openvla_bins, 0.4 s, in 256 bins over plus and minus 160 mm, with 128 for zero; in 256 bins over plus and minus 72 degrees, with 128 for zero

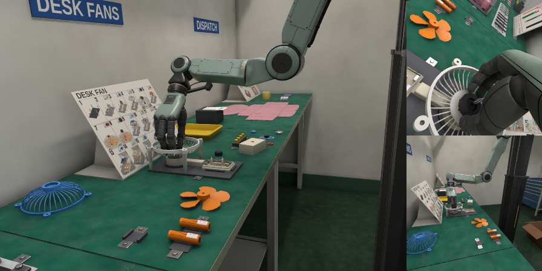R -90 28 1023, 5 97 26, -42 25 -87, 45, tips 19 24 149, 31 88 150, 8 88 150, -13 48 79. Base. Camera 1156, -6 -97 -25

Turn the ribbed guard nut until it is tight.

129 128 129 124 60 111 101 128 128 128 128 128 128 128 128 128 128 128 128 128 128 128
